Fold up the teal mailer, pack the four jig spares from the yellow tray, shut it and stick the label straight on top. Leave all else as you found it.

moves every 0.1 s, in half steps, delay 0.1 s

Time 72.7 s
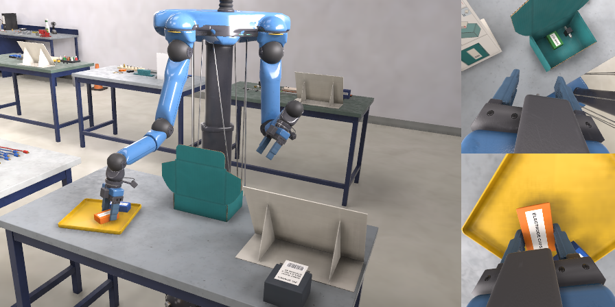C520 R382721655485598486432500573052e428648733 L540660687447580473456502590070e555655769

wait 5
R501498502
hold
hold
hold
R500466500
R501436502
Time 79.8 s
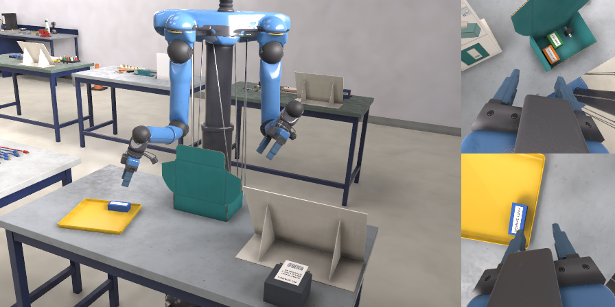C520 R391698688468595505485490598053e443656761 L540660687447580473456502590070e555655769

R504520422520556482500
R507512448513538488500
R504502482505514497500
hold
hold
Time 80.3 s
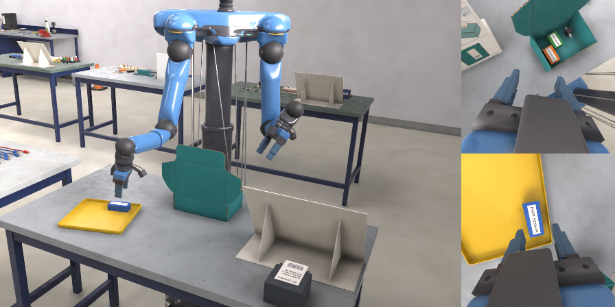C520 R392701674483595526517477596053e432649733 L540660686447581473456501590070e555655769

hold
hold
hold
R499502496
hold
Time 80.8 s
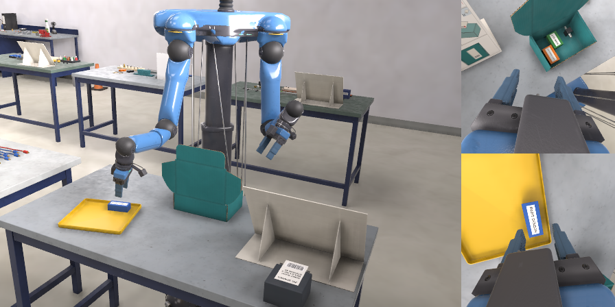C520 R392701675483595525516477596053e432649734 L540660687447580473456502590070e555655769

hold
hold
R499526502499502498500
R497556503499504498500
R497564503500504500500
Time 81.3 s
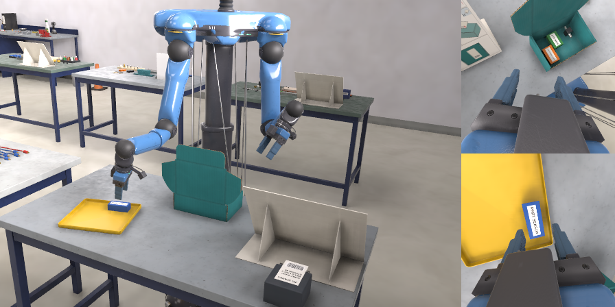C520 R391706675484595526517477596053e432649733 L540660687447580473456502590070e555655769

R496558501498504501500
R498542501
R500526500498500501470
R500514500
R500506500500500500500
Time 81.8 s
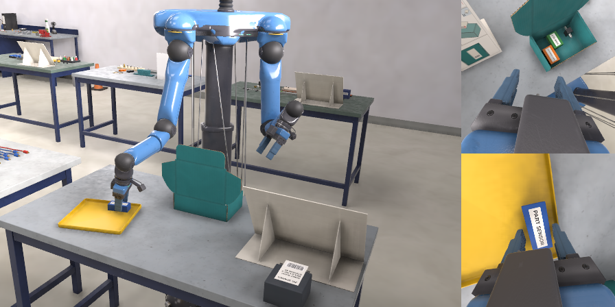C520 R391718675484595525519478596053e431649733 L540660687447580473456502590070e555655769

hold
hold
hold
hold
hold
R500470500
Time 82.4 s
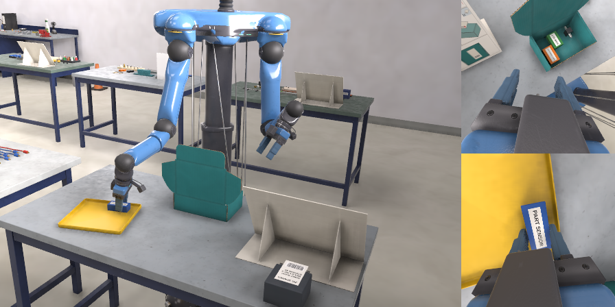C520 R391718675484595526519478596042e431649732 L540660687447580473456502590070e555655769

R501438502
R499422511498494501500
R498418523496484499500
R496434549492464500500
R498456571486446502500
